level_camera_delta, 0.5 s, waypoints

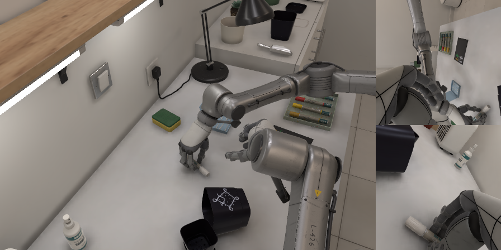R 3 842 745, 0 100 0, -76 0 -64, 12, tips 16 34 134, 26 63 135, 7 63 135, -11 44 70. L 105 580 555, -55 70 45, -66 -4 -75, 45, tips 14 -21 134, 26 -81 135, 7 -81 135, -11 -43 72. Camera 1608, -2 67 74, 100 3 0

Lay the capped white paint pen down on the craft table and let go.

R498485498500500500488t501516495i499493498m500493497r500500494 L499500500500500500501t500500501i500500500m500500500r500500500
